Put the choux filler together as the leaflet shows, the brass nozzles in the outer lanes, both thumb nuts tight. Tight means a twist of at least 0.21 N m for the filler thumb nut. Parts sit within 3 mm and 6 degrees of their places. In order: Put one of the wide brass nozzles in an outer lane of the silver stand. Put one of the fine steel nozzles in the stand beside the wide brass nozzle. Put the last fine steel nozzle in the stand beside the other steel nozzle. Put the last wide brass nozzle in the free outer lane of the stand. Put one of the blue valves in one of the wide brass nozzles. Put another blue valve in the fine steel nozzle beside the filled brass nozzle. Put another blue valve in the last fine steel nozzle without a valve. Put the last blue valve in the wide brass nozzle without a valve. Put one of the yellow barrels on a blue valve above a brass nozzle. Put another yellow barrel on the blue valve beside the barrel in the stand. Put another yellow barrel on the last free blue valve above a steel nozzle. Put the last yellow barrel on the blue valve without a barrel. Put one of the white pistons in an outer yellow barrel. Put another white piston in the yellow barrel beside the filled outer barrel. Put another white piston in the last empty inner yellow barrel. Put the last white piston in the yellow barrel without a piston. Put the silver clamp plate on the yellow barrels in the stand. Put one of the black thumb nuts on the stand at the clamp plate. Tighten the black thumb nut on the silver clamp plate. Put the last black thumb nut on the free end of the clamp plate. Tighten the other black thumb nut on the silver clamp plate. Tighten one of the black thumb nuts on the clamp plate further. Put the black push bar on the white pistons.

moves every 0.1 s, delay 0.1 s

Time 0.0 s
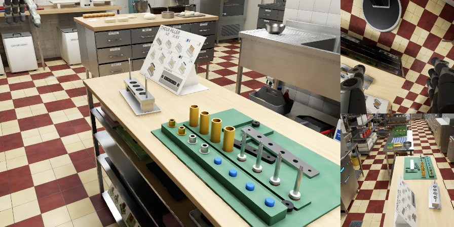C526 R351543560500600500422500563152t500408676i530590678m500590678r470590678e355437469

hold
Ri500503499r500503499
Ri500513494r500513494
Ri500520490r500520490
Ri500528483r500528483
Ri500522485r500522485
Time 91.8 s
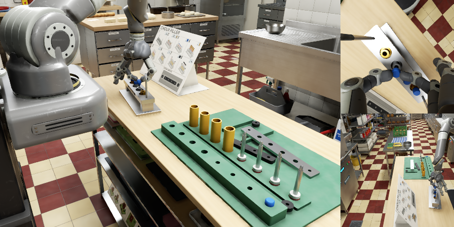C526 R465605551499600496405500531014t500479658i530595676m500515660r470599675e478481472

R500512500495500501500
R500512500
R500509500
R500505499
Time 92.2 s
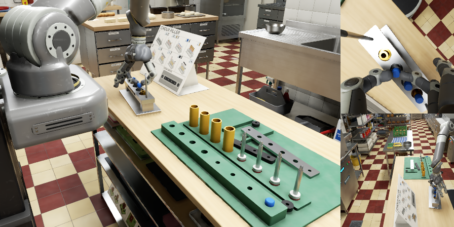C526 R465610551497599490405501531014t500479658i530595676m500515660r470599675e477487476

hold
hold
Rt500504498m500494497r500499500
R500500500500501500500t500501499m500498499
Rt500499500m500501500r500501500
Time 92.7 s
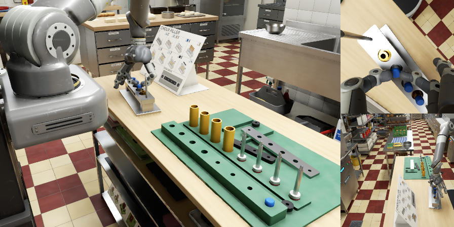C526 R465611551498599490405501531014t500479658i530595676m500515660r470599675e478488476

R500499500500499500500t500498500m500502500r500501500
R500494500t500496500m500504500
R500488500t500494500i500505497m500508500r500504498
R501479499500501500500t500491500i500516492m500512500r500513492
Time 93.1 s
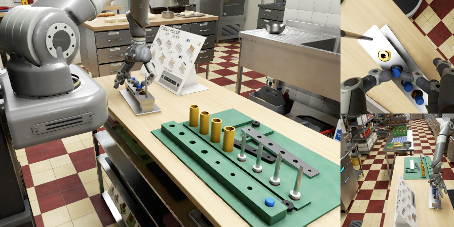C526 R465610551498599490405501531017t500477658i530595676m500517660r470600675e477487476

R504473497500502500500t500494500i500517491r500514491
R513470491500506500500i500520487m500506500r500512492
R522470483500510500500i500515489r500511491
R530473472500514500500i500512491r500510491
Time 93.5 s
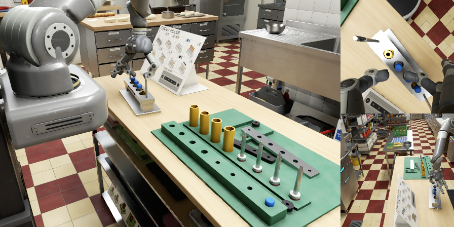C526 R468599550497600491406501535035t500470658i530612667m500528660r470613667e478480471

R536476463500518500500r500508493
R539481457500521500500i500503497r500506495e515473461
R538485455500523500500i500501499e513475461
R536488453500525500500
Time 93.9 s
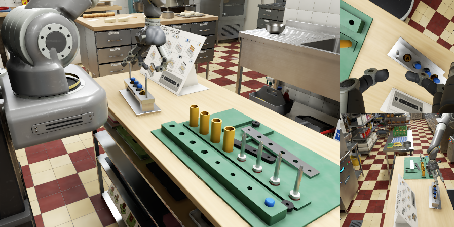C526 R483588534496600493419501558036t500469658i530624658m500529660r470623658e483467456

R535490452500526500500
R534493452499526500500
R533495452499527500500
R530496453500527499500
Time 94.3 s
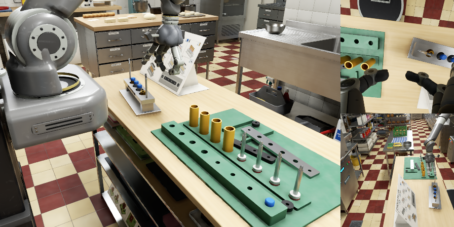C526 R498584513493600496448500586036t500469658i530625657m500529660r470625657e485456439

R528497454500527499500
R527498454499527499500
R527500455499527499500
R526501455500527499500
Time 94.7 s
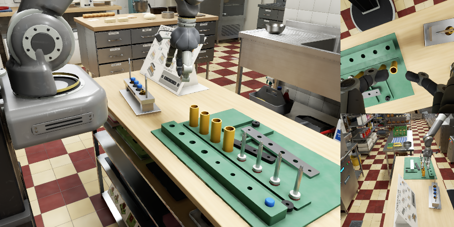C526 R511582492494600499489500599036t500469658i530625657m500529660r470625657e482449426

R525501455500527499500
R524502455499526499500
R524503455499526499500
R524503455499527499500
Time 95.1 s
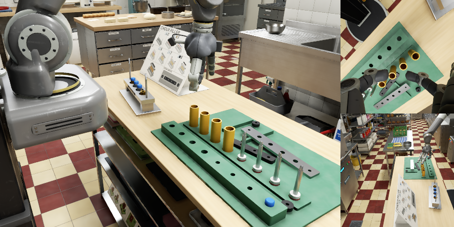C526 R523583472495600501531500595036t500469658i530625657m500529660r470625657e480445418

R523504454499527499500
R523505453499527499500
R523506453499527499500
R523507452499527499500
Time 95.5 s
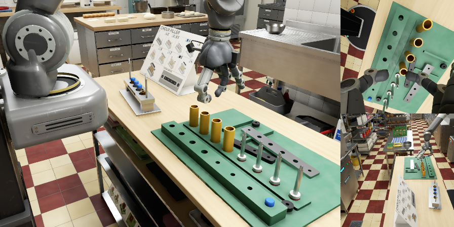C526 R533585451497600502568500574036t500469658i530625657m500529660r470625657e479444412

R523508451499526499500
R522510449499526499500
R522511447499527499500
R522513446499526500500
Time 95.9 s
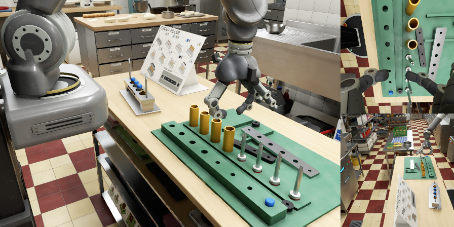C526 R544589429499600502592500539036t500469658i530625657m500529660r470625657e483445407

R522515446499524500500
R521518446499523499500
R519520447498522499500e521515483
R516524451498519499500
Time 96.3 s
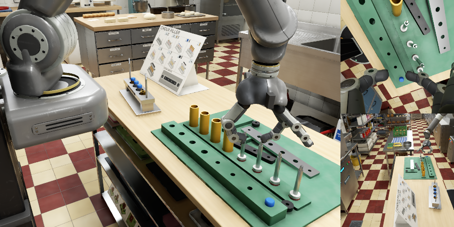C526 R553596405499600501600501501036t500469658i530625657m500529660r470625657e491450401

R514527457499515499500
R510529468499511499500
R505528480499508499500
R502522491
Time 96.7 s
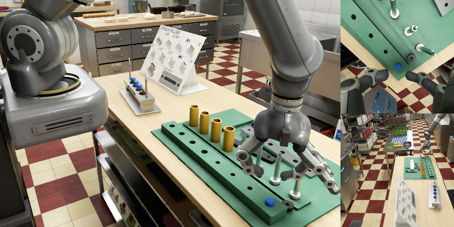C526 R560608386499600500597501476036t500469658i530625657m500529660r470625657e502459393

R500514498
R499507501500500500500
R500502501
hold
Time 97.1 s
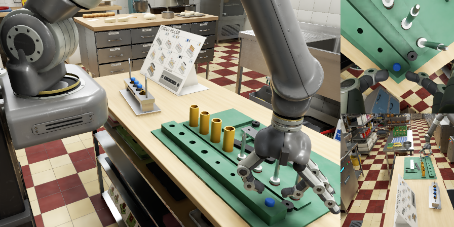C526 R560615383499600500596501473036t500469658i530625657m500529660r470625657e506464392

hold
R499503500500500499500
R499508501
R499512501
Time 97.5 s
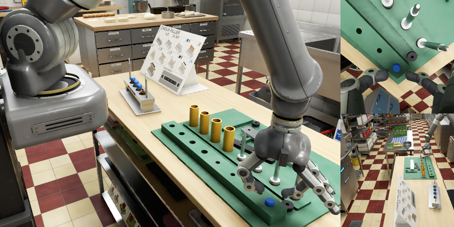C526 R560616383500600500596500473036t500469658i530625657m500529660r470625657e506464392

R500515500
R500513500
R500509500
R500504500
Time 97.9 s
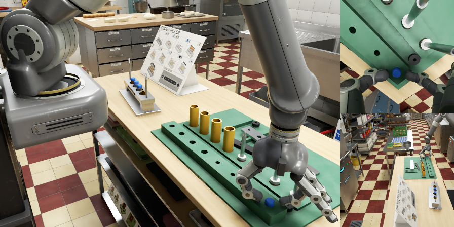C526 R560622383500600500596500473036t500469658i530625657m500529660r470625657e509467391

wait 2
R500500500
Rt500505500m500496500
Rm500495500
Rt500505500m500495500
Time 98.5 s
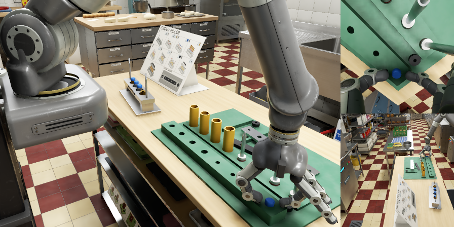C526 R560622383500600500596500473035t500470658i530625657m500528660r470625657e510468391

Rt500503500m500495500
Rt500503500m500495500
Rm500495500
Rt500503499m500495500
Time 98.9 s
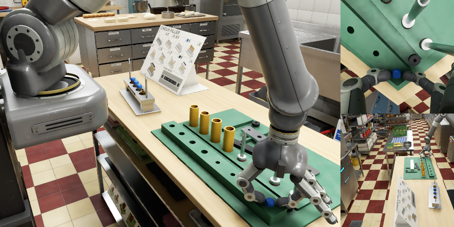C526 R560622383500600500596500473024t500475658i530625657m500522660r470625657e510468391

Rt500504499m500495500
Rt500504500m500495500
Rt500500499m500499499
Rt500501498i500497503m500496497r500497503
Rt500503498i500493506m500493496r500493506
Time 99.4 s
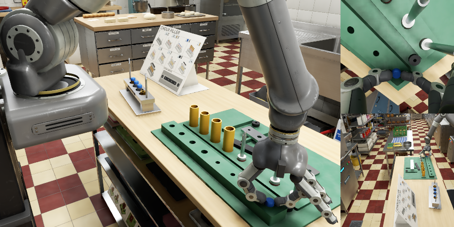C526 R560622383500600500596500473017t500477658i530625657m500517661r470625657e510468391

Rt500504498i500493506r500493506
R500497500t500505498i500492506m500493497r500492506
R500493500i500492506r500492506
R500489500t500505498i500492506r500492506
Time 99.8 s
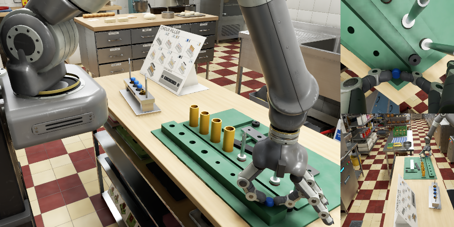C526 R560622383500600500596500473015t500477657i530617663m500515659r470618663e510468391

R500487500i500492505m500493498r500492505
R499489500t500505498i500492505r500492505
R500492500i500493505r500492505
R500496500t500506498i500492505m500492497r500492505
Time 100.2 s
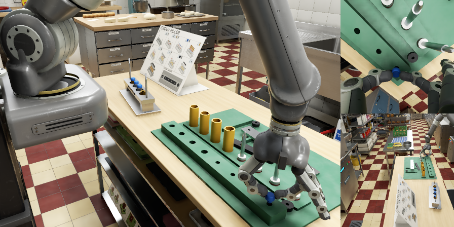C526 R560617383500600500596499473014t500478658i530607670m500515660r470607670e507464392

Ri500495503r500493504
Ri500501499m500492496
Ri500501499
R500499500
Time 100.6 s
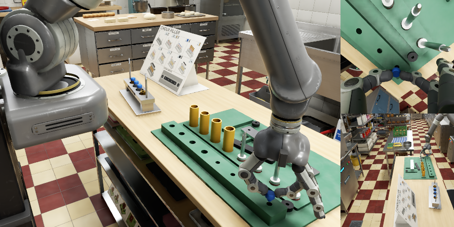C526 R560616383500600500596500473014t500478658i530603673m500515661r470599675e506464392

R500493500500499500500i500498501r500498501
R500486501500498500500i500497501
R500476501500496500500
R499467503500495500500i500497501
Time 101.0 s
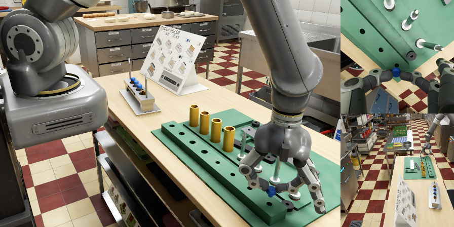C526 R560611384500600500597500475014t500478658i530600674m500515661r470598676e504462392

R497456507500493500500i500496502r500499500
R494449513500490500500
R491451523500488501500
R488458532500485501500i500498501r500498500
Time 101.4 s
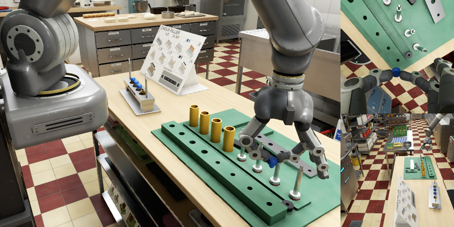C526 R558591388502600500599498488014t500478658i530596676m500515661r470596676e492451394

R484469543500481501500
R479479551500478501500
R477487556500475501500
R476493557500473501500
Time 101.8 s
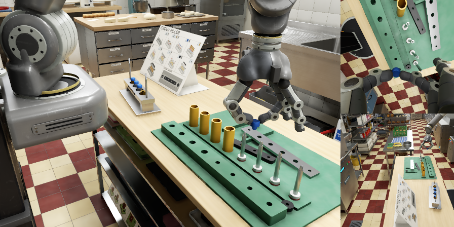C526 R550578408501600500598499519013t500478658i530595676m500515661r470594676e478443400

R476498555500473501500
R477500553500472501500
R477500551500472501500
R477500551501472501500
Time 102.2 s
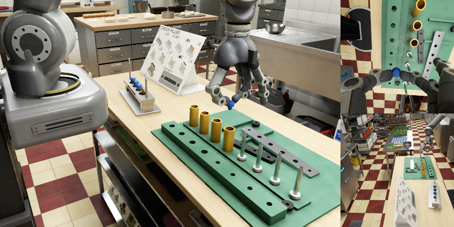C526 R540577432501600500581500559013t500478658i530595677m500515661r470594676e473440406

R477501549501472501500
R477501548500472500500
R477501547500473500500
R477501547501473500500
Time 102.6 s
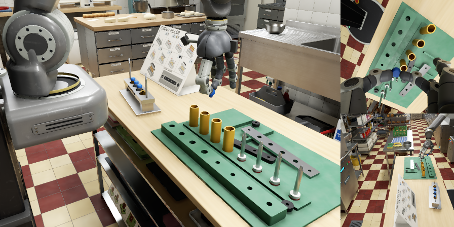C526 R529578454500600499548500588013t500478658i530595677m500515661r470594676e472440411

R477500547501472500500e506504510
R477500546500472500500
R476500546500473501500
R475500547501473501500
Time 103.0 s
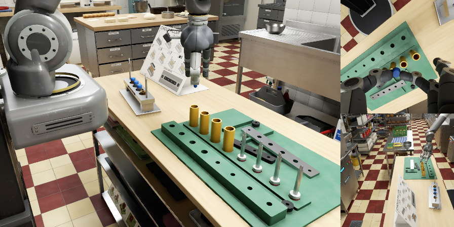C526 R519578475500600499506501600013t500478658i530595677m500515661r470594676e474442417

R474500547501472500500
R473500547500472500500
R472500548500473500500
R472501549501473500500
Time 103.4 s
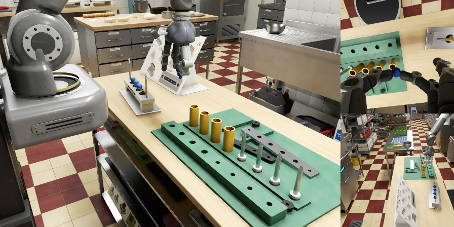C526 R507578497500600499464501593014t500478658i530595677m500515661r470594676e477446425

R469502550501472500500
R467503550501473500500
R465506551501474500500
R464510549500475500500
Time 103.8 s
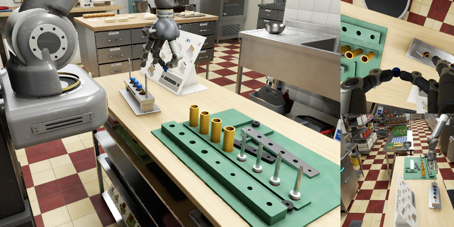C526 R493579519500600500428500570014t500478658i530595677m500515661r470594676e480452437

R463517544500477500500
R464524538501480500500
R468531527501484500500
R474536515501488500500
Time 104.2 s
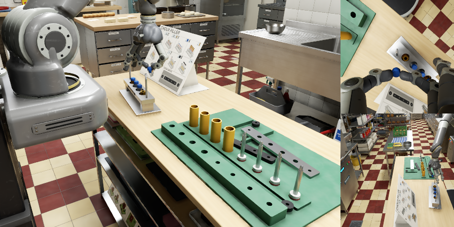C526 R476588538500600499409500541013t500478658i530595677m500515661r470594676e481463454

R483534505502492500500
R491529499502495500500
R496522496
R499515497
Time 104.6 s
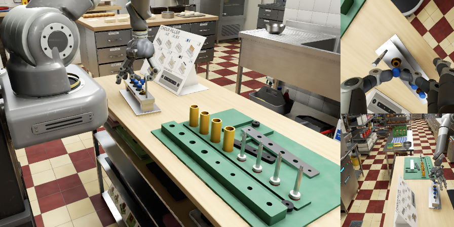C526 R469602540500600500405500531013t500478658i530595677m500515661r470594676e480472463

R500507499
R500502500
hold
hold
R501500500497500501500
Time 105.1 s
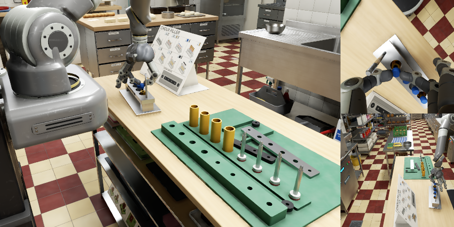C526 R469605540500600500405500531013t500478658i530595677m500515661r470594676e481473464

R501502501494500502500
R500508501495500501500
R500513500497500500500
R501512500
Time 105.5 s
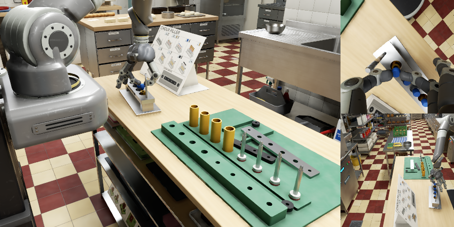C526 R469607540498600494405500531013t500478658i530595677m500515661r470594676e481477467

R501509499
R500505500
hold
hold
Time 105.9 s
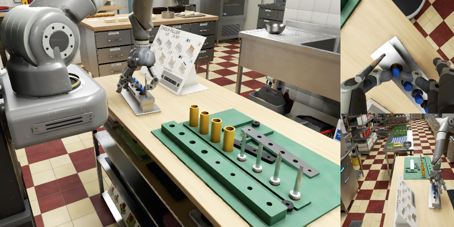C526 R470611540498600493405501531013t500478658i530595677m500515660r470594676e481480469

hold
Rt500503499m500496498
Rt500500501m500500501
Rt500498500m500502500
R500499500t500497500m500503500
R500494500t500495500m500505500
R500487500t500492500i500508496m500510500r500509496e503495494
